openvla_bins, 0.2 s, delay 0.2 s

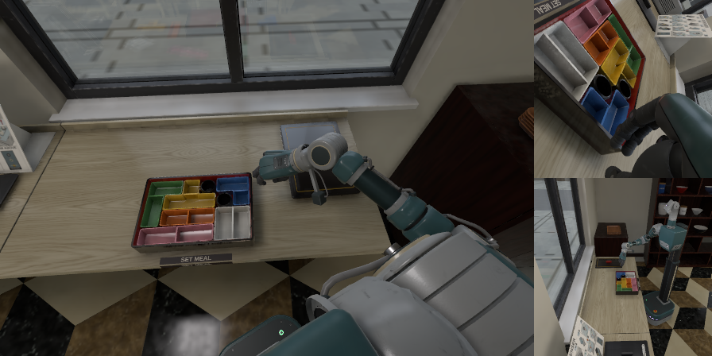R 8 5 718, -12 26 96, -99 -1 -12, 18, tips 15 30 124, 24 63 126, 6 63 125, -10 40 66, -22 39 59. Base. Head -29 56. Camera 701, 0 -56 -83

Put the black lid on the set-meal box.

155 106 143 129 128 126 47 128 128 128 128 128 128 128 128 128 128 128 128 128 128 128 128 128 128 128 128
